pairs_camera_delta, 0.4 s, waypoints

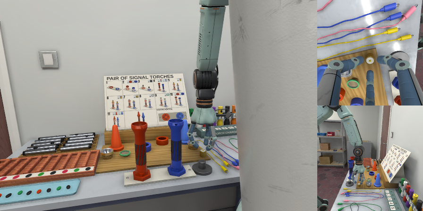R 173 150 731, 3 98 19, -55 17 -82, 35, tips 0 -25 146, 23 13 147, -22 13 146. Base. Camera 351, -3 -98 -19

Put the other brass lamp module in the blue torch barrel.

position x=+0 y=+21 z=+5 rotation rx=+0.8 ry=-0.1 rz=+0.2 grip=+1 thumb thumb_x=+0 thumb_y=+0 thumb_z=+0 index index_x=+1 index_y=+0 index_z=+0 middle middle_x=+0 middle_y=+0 middle_z=+0 | base forward=+0 left=+0 turn_left=+0.0
